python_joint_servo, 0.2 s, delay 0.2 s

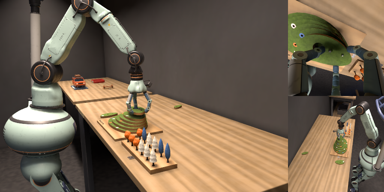R joints 28 23 116 4 36 66, 375 -205 92, -1 0 -100, -13 -99 0, 64, tips 0 -39 146, 35 20 146, -35 20 146. Torso joints 305. Base. Camera -76 -1353 397, 38 90 -19, 92 -40 -4
arm.servo_j([0.490, 0.404, 2.032, 0.073, 0.624, 1.155])
arm.gripper.move(0.064)
arm.move_thumb(0.000, -0.039, 0.146)
arm.move_index(0.035, 0.020, 0.146)
arm.move_middle(-0.035, 0.020, 0.146)
torso.move(0.305)
base.move(0.000, 0.000, 0.000)

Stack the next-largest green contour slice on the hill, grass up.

arm.servo_j([0.488, 0.439, 2.038, 0.077, 0.583, 1.151])
arm.gripper.move(0.049)
arm.move_thumb(0.000, -0.034, 0.145)
arm.move_index(0.026, 0.016, 0.144)
arm.move_middle(-0.026, 0.017, 0.144)
